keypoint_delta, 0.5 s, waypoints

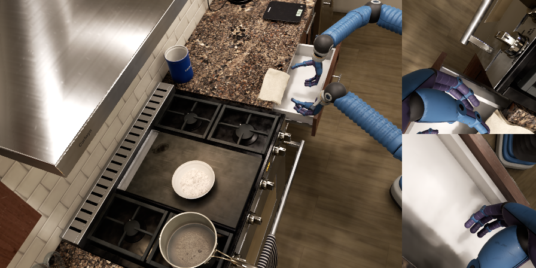R 271 1430 1393, -73 65 21, 60 76 -26, 94, tips 15 -14 141, 23 95 142, 6 95 142, -11 96 137. L 208 1359 1145, -75 31 59, -29 -95 13, 31, tips 15 -19 144, 23 -64 142, 6 -64 142, -11 -65 137. Camera 2310, -14 79 60, 99 17 0

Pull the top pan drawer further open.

R518520499500501500501500500t500501499i500500500m500500500r500499500 L499500500499496500502505499t500500500i500500500m500500500
